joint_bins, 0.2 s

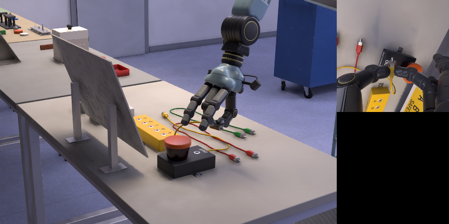R joints -47 64 -6 84 18 11 -13, 694 581 120, 30 25 -92, 70 60 39, 6, tips 0 -17 158, 30 97 175, 0 12 161, -30 97 175. Torso joints 714. Camera 1031 1958 647, -14 -94 -33, -99 15 0

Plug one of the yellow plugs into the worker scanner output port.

108 145 110 99 142 161 164 0 128 128 128 128 128 128 128 128 128 128 128 128 128
